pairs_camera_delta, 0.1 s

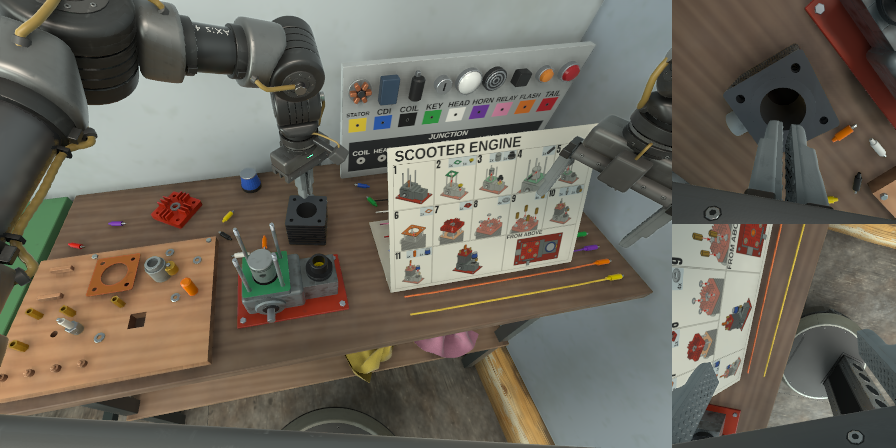R 358 -19 445, 0 61 79, 62 62 -48, 110. L -66 -73 666, 0 61 79, -70 56 -44, 5. Base. Camera 607, 0 -61 -79

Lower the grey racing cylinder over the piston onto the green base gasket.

R: position x=-1 y=+0 z=+0 rotation rx=+0.1 ry=+0.0 rz=+0.0 | L: position x=-1 y=+13 z=+18 rotation rx=+0.0 ry=-4.9 rz=-6.4 grip=+40 | base forward=+0 left=+0 turn_left=+0.0
